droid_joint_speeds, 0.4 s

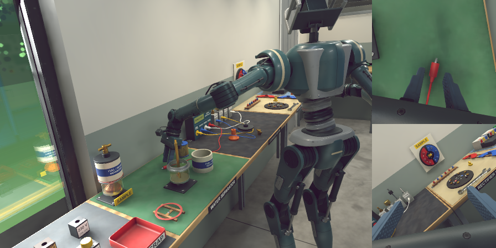R joints -50 -1 46 139 110 -46 126, 279 -341 188, 96 26 -7, 22 -91 -34, 110. L joints 102 119 -124 95 -120 66 -89, 155 693 35, -8 34 -94, 98 22 0, 32. Torso joints 464. Base. Camera -951 955 567, 90 -30 -31, -34 -93 -10

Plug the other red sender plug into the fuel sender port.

[0.00, 0.00, 0.00, 0.00, 0.00, 0.00, 0.00, 0.00, 0.09, -0.05, -0.19, -0.14, -0.01, -0.13, -0.01, 0.71, 0.000, 0.000, 0.000, 0.000]
